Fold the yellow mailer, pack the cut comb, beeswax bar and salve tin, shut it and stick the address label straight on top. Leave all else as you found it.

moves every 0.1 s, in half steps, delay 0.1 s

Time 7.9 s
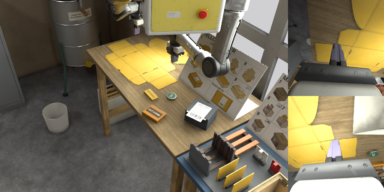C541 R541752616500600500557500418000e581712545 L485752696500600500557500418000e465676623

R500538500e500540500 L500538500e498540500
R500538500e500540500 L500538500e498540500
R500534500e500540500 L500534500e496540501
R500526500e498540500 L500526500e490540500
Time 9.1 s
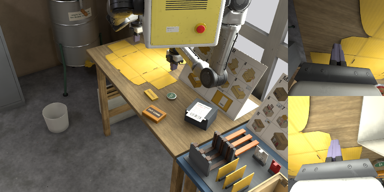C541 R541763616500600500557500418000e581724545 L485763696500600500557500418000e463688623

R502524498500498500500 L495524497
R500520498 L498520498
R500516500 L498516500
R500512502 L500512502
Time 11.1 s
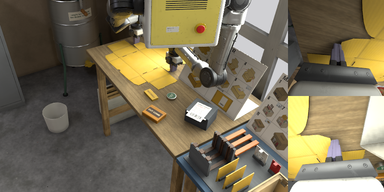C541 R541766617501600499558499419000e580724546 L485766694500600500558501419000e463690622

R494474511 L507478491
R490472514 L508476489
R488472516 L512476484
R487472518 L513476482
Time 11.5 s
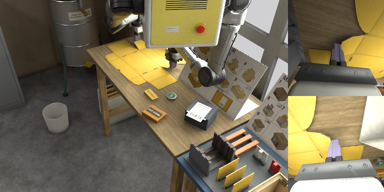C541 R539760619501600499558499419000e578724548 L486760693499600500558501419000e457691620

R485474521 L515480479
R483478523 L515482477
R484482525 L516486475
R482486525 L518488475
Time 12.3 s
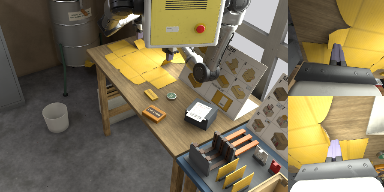C541 R536753624500600500558500419000e575723554 L490753688500600500558500419000e452692617

R528522459 L470522543
R521540468 L477538532
R512552484 L490550514
R505544493 L497542505
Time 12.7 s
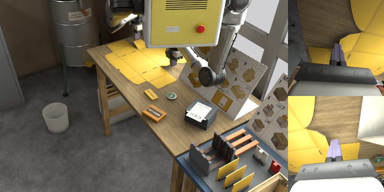C541 R540761617500600500558500419000e580723546 L485761694500600499558499419000e460690621

R500526500 L500526500
R494502511 L507502493
R487480520 L511482482
R481470523 L514470475
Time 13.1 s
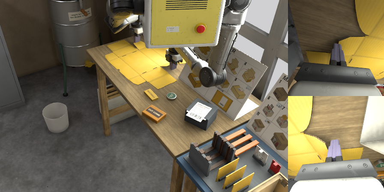C541 R540763618500600500558500419000e580724547 L486763693500600500558500419000e461690621

R480468526 L516468473
R478470530 L522472470
R477476534 L523476468
R475482536e482498541 L525484466500500500500e479510485
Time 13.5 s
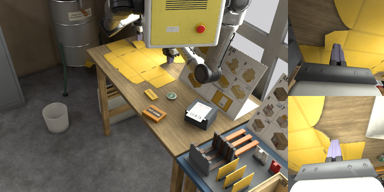C541 R535756625500600500558500419000e573723555 L491756686500600500558500419000e453694615

R473488537e494500550 L525490464e484510486
R475496536502500502500e504500550 L527496465498500498500e492512485
R479504534505500503500e502498538 L525504468495500497500
R478512530507500505500e496498523 L523512468493500495500
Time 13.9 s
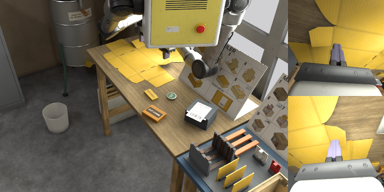C541 R529755633499600501558502419000e573723565 L497755679501600499558499419000e450696612

R478516528509500507500 L519518469489500494500
R480520526514500510500 L518522473486500490500
R484526525516500512500 L519526477486500488500
R487530520516500512500 L515530479486500490500
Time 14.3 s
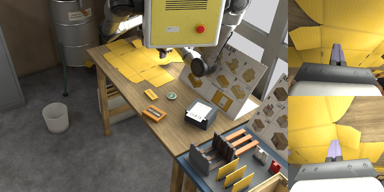C541 R525759639493599510558513419000e572723566 L501759673508599490558487419000e453699610

R488530516514500510500 L511530482484500490500
R493528509514500510500 L508528489486500490500
R497524507511500508500 L505522495489500492500
R498516502507500505500 L503516495
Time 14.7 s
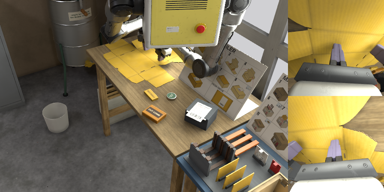C541 R523765642486597520556525421000e574723564 L503765670514597480556475421000e457700610

R498508502 L500508500
R498504500 L498504500
R500502500
hold
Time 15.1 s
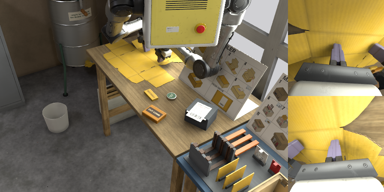C541 R523767642485597521556526421000e574723564 L503766670515597479556474421000e457700610

hold
R502482498500500500540 L495476507500500500540
R503464495500500500540 L488454516502500502540
R503458495500500500540 L476460530507500505540
R507460491498500498540 L470480539509500507540
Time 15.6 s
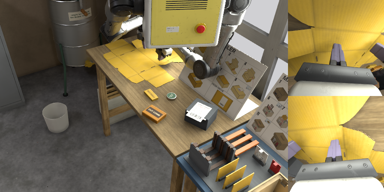C541 R523760641485597521556526421001e574723563 L500760673513597482557477421003e455698612

R513470480491500493540e504500499 L467494546511500508540
R518482473486500490540 L465498548514500510540
R521494468484500488537 L463500548516500510535
R521500464482498487500 L463500546516500510500
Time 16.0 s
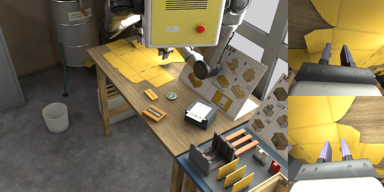C541 R527756637490598514557518420033e575723562 L493759682507599490558487419035e455695615

R523500464479498485500 L463500545514498510500
R521500468482500487500 L467500544512498510500
R513500482489500492500 L480500529509500507500
hold
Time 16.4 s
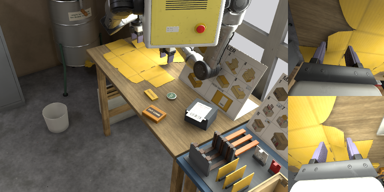C541 R531756629500600500559500419056e575724561 L486759692500600500559500419056e456691619

R500500498
hold
R500502500 L500502500
R500514502 L500514500
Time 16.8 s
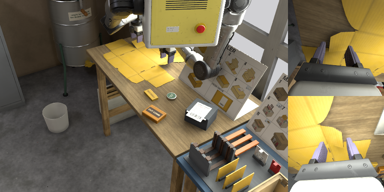C541 R531756629500600500559500419056e575723561 L486759692500600500559500419056e456691619

R500526502 L502528498
R500530500 L502530498
R500526500 L502524498
R497514505 L504514497
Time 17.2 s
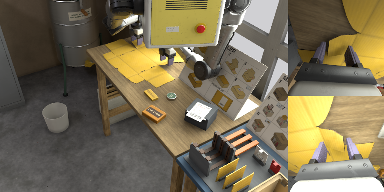C541 R531762629500600500559500419056e575724561 L486765692500600500559500419056e459692619

R493504509 L505506493
R492500511 L507500491
R493498509 L505498491
R495494509 L505494491
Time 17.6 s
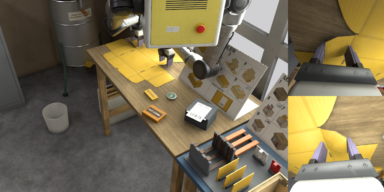C541 R530762631500600500559499419057e574723563 L487765690500600501559501419057e458693618

R493490509 L506488489
R492486511 L508482489
R490482512 L510480486
R490482514 L512478484
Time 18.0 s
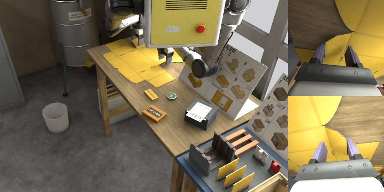C541 R528759633500600500559500419056e572723565 L488761688500600501559501419056e455694616

R488484516e495498521 L513476482
R489486518e498498527 L515478479
R489486518e500496526 L515482479
R486488516502500502500e504496526 L515486479498500498500
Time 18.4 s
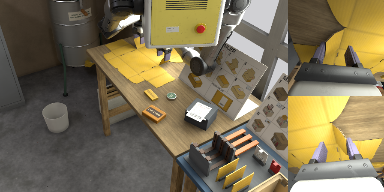C541 R526756637500600500559500419056e571722570 L491757684500600500559501419056e452695614

R487490518503500504500e506498523 L517488477495500497500
R487492520505500503500e501498518 L516488475493500495500e491500495
R485494521507500505486e496498513 L517492477493500495486
R485496519509500507500 L515496479491500493500
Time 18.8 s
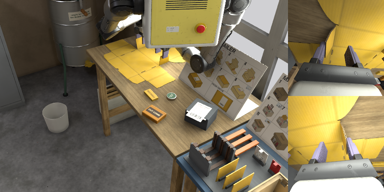C541 R523754641497600504559505419056e571722574 L495754679503600497559496419056e450696613

R487500518511500508477 L515502481489500492477
R487506518511500508500 L515506481489500492500
R487514518511500508484 L513512482489500492480
R488518516511500508500 L511518482489500492500
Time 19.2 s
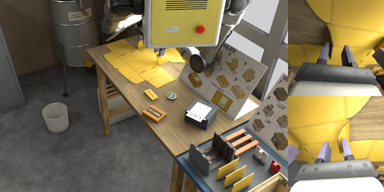C541 R520755645491599512558515420026e571722574 L498755675509599488558485420028e451697612

R490522516511500508496 L512524484489500492494
R490526514511500508500 L512528484489500492500
R492528511511500508500 L510528486489500494500
R493528507509500507500 L507526491491500493500
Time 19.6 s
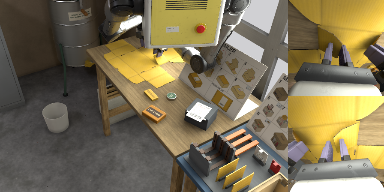C541 R517761648485597520557525422022e572722573 L501761671515597480557475422022e454699611

R495524507507500505500 L503526493493500495500
R497520505505500503500 L501522494495500497500
R498514502 L502514498
L500508498
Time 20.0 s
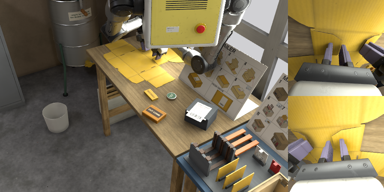C541 R517765649483596524556529423022e573722572 L501765670517596476556471423021e457699611

hold
R500504500
hold
L500502500
R500496500e504492501 L500496500e500490502
R500482500e504478501 L500482500e500476502
R500466500e502464500 L500464500e500464500
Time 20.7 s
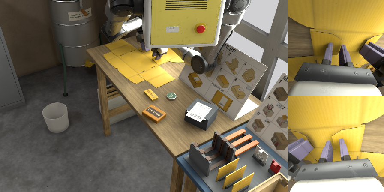C541 R517764649483596523556529423022e573722573 L501765670517596476556471423022e457699611

R500454500e500458500 L500452500e498458500
R500448500e500458500 L500448500e496456501
R500452500e500458500 L500454500e498458500
R500456500e500458500 L500456500e500458500
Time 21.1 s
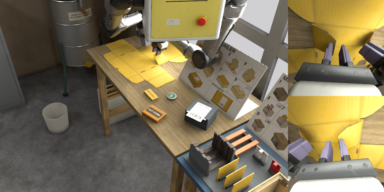C541 R517755649483596524556529423022e573713573 L501755670517596476556471423022e456690611

R500460500e500458500 L500458500e500458500
R500460500e500460500 L500460500e500458500
R500458500e500460500 L500460500e500460500
R500460500e500460500 L500462500e502460500
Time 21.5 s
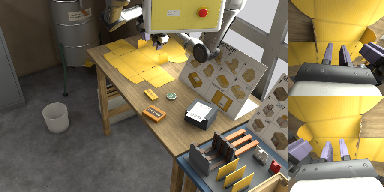C541 R517746649483596524556529423022e573704573 L501746670517596476556471423022e456681611

R500462500e500460500 L500460500e502460500
R500466500e500460500 L500464500e502460500
R500476500e500462500 L500476500e506464501
hold
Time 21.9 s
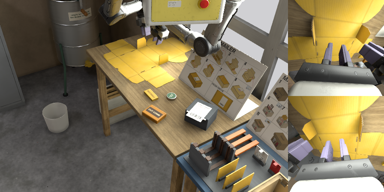C541 R517736649483596524556529423022e573693573 L501736670517596476556471423022e457670611

hold
hold
hold
hold
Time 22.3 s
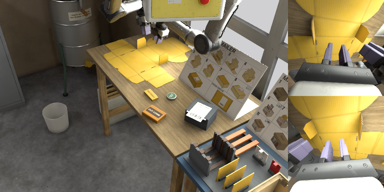C541 R517736649483596523556529423022e573693573 L501736670517596476556471423022e457670611

R482512464493500495478 L459512495507500505478
R464524427484500490500e485500480 L419524489516500512500
R451528409482500487500e492500487 L400530482518500513500
R460528413482500487500e496498499 L407528487518500513500
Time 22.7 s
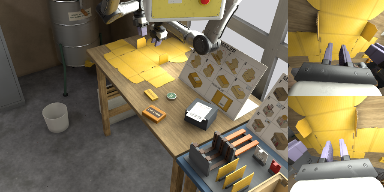C541 R511739639487598516558521421012e571693570 L490739668512598484558480421022e446671605

R464528417482500487500e496498503 L409528490518500513500
R462528413484500488500e494498501 L405530489516500512500
R461530411487500492500e496500499 L405530491512500510500
R470534414489500494500e496500488 L409532498509500507500
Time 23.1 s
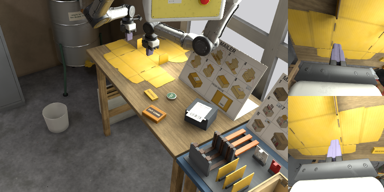C541 R503746620497600504559505419000e570692570 L469746666503600496559495419000e435671598

R476536415493500495500e502502486 L412536504507500503500
R476536413e500502476 L410538504
R478538414e497502466 L412538506
R481540418e498502478 L418538507
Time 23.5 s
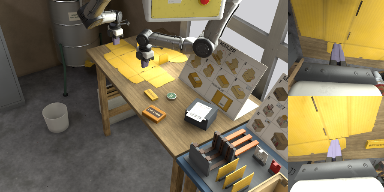C541 R498754601500600500559500419000e570693564 L449754667501600500559499419000e432670597

R486542439e499500492 L440540506
R492540465e496500503 L464538506
R497524484e497500507 L486524504
R499508496 L496508501500500502500
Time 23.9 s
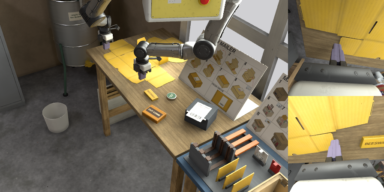C541 R495762589500600501559500419000e569693564 L438762668501600500559499419000e435670600

hold
hold
hold
Re506500523 L500500500
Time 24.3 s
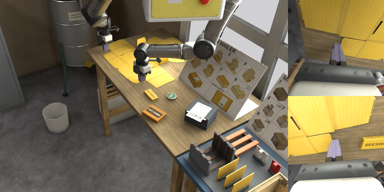C541 R495763589500600500559500419000e569693564 L438763668500600500559500419000e436670600

Re513498544
Re513496553
Re511494553
Re507492554
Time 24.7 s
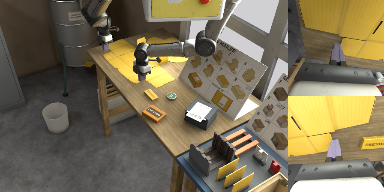C541 R495763589500600501559501419000e572692575 L438763668500600500559500419000e436670600

R500502500e504492548 L500502500
R502514498e498494527 L498514500
R501524496 L498524500
R499524496 L500524498
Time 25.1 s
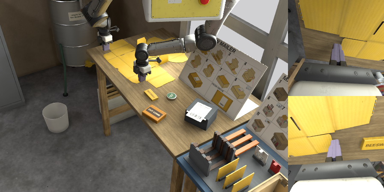C541 R495765589500600501559501419000e571691581 L437765668500600500559500419000e440670602

R500518498 L500518500
R498510500 L498512500
R498506502 L502506500
R495502505 L503502495
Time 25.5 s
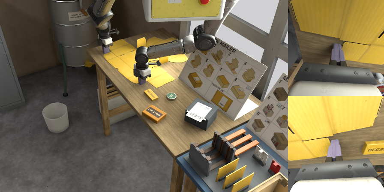C541 R495768588500600500559500419000e570690580 L437768668500600500559500419000e444671605

R493500509 L507500491
R493500509 L505500491
R497500507 L503500493
R497500507
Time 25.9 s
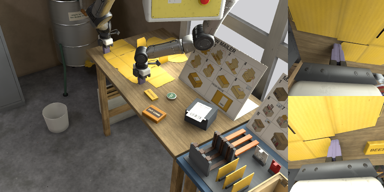C541 R494768589500600500559500419000e569690580 L438768667500600500559500419000e442671603

R497498507 L505500493
R497494507e499502494 L505496493
R497490507 L505494493
L503496493
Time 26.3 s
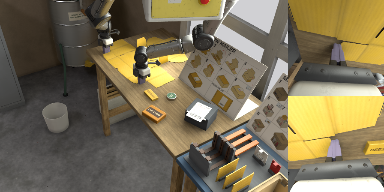C541 R494768589500600499559499419000e569690579 L438767667499600501559501419000e439671601

R497496507
L503502495
hold
hold
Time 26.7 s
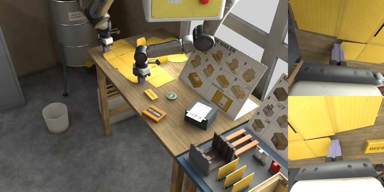C541 R494767589500600500559500419000e569690579 L438767666500600500559501419000e439671601

Re499496520
Re498490539
R497498507e497488543
Re495486543
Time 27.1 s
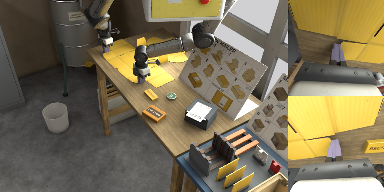C541 R494767589500600500559500419000e569689585 L438767667500600501559501419000e439671601

Re496488535
R497498505 L499502492
R496498503502498500500 L492502487498498498500
R494498501502494500500 L484504478498494498500
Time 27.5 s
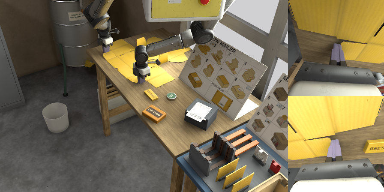C541 R494767589500600500559500420000e568687589 L437767666500600501560501420000e438672600

R494498501500490502500 L477504473498492500500
R494498501500488502500 L470502466498490500500
R494500501502486500500 L464502463500486498500
R490500502502484502500e488490514 L456502454498484498500
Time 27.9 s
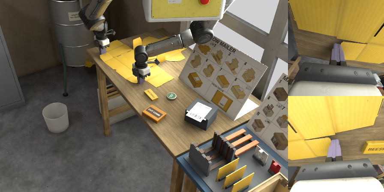C541 R493767589501600500566499425000e567687590 L431767660500600501566501425000e431672594

R490498502502482502500e488486524 L451502449498482500500
R491498506502480502500e486486525 L451502445498480500500
R491498506500478500500 L448502440498478498500
R493498507500476500500 L447502434498476498500
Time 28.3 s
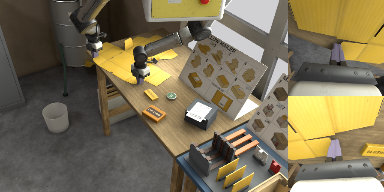C541 R492767588500600500575500434000e565685593 L421767651499600501575501434000e425672587

R496498511500472502500 L450502431498474498500
R498498514502470502500 L456504428500472498500
R499498520502470502500 L460502427500470498500
R502498524500470502500 L464502425498468498500
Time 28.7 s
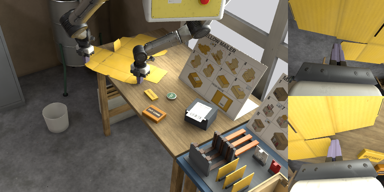C541 R493767591501600500589499454000e564683597 L408767635499600501589501454000e413669571

R507498529500468502500e503488530 L475502423498468498500
R511498533500466502500e505486534 L486502423498468498500
R514498538500466502500 L494502426498466498500
R519498542500466502500 L507502428500466498500e477482447
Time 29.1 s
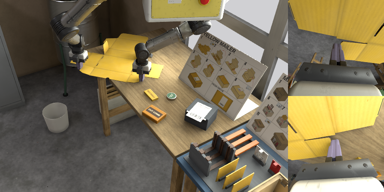C541 R496767598500600499597499478000e566680603 L403767619499600500597501478000e407666558

R524498547502466502500 L519502428500466498500
R528498550500466502500 L530502432499464496500
R531498554500464502500 L540504437499464496500
R535498555500464502500 L551502441500466498500
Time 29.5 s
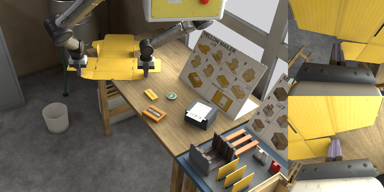C541 R503767608500600500600500504000e571677611 L408767605499600500600501504000e404663546

R536498557500466502500 L560502448500466498500
R538498559500468502500e524478539 L569502452500468498500
R538498559500468502500 L576502457500468498500
R536498559500468502500 L579500463499468496500
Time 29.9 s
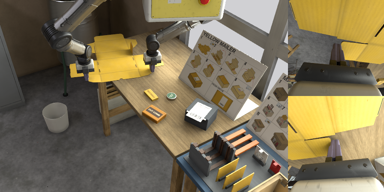C541 R512767621500600500596500529000e578673619 L420767594499600500596501529000e406664537

R533500555500470502500 L580500469499470496500
R531500554500472502500 L581502475500472498500
R529498552498474502500 L580502479502474498500
R528498548498476500500 L578500483502476498500
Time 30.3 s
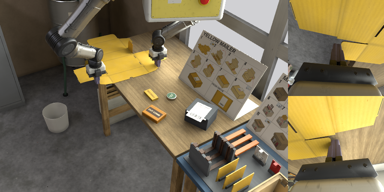C541 R520767634500600500587500548000e582669623 L436767588499600500588501548000e413669529

R521498545500478502500 L573500488500478498500
R519500542500480502500e503486516 L566500493500480498500
R516500536498482502500 L562500494500482498500
R511498531498484502500 L554498497502484498500
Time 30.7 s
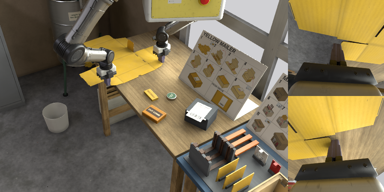C541 R525767644500600500579500561000e583666626 L450767585499600499579501561000e421675525

R508500523500488502500 L544498499502488498500
R505500517500490502500 L536500500500490498500
R502500512498492502500 L529500501500492498500
R499500508498494500500 L521500503502494498500
